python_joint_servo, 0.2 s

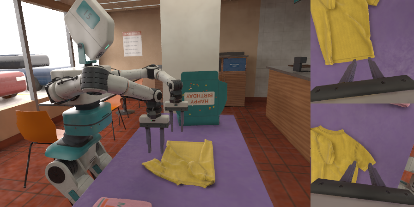R joints 106 34 -117 104 -81 70 -25, 446 -152 88, 0 0 -100, -100 -1 0, 47. L joints 95 27 -104 84 -84 79 -33, 515 129 87, 1 0 -100, -100 0 -1, 45. Torso joints 296. Base. Camera 644 -1042 529, -20 95 -23, 98 20 -4
right.servo_j([1.858, 0.597, -2.044, 1.818, -1.408, 1.217, -0.441])
right.gripper.move(0.047)
left.servo_j([1.662, 0.467, -1.814, 1.474, -1.475, 1.378, -0.579])
left.gripper.move(0.045)
torso.move(0.296)
base.move(0.000, 0.000, 0.000)

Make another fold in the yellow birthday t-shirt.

right.servo_j([1.850, 0.598, -2.051, 1.831, -1.420, 1.207, -0.410])
left.servo_j([1.653, 0.470, -1.817, 1.484, -1.479, 1.372, -0.573])
